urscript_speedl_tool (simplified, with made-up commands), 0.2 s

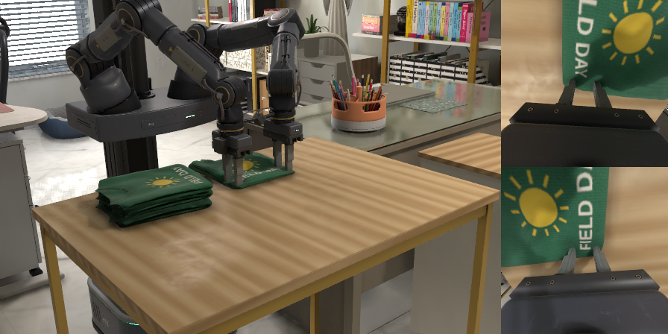R -60 510 1414, 0 100 0, 61 0 -79, 34. L 73 510 1515, 0 100 0, -60 1 80, 34. Base. Camera 531, -1 32 95, 100 3 0

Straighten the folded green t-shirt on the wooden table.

right: speedl(in_tool([0.002, 0.000, -0.029, 0.00, 0.00, 0.00]), a=5)
right: rq_move(177)
left: speedl(in_tool([0.001, 0.001, -0.025, 0.00, 0.00, 0.00]), a=5)
left: rq_move(176)
set_base([0.000, 0.000, 0.00])
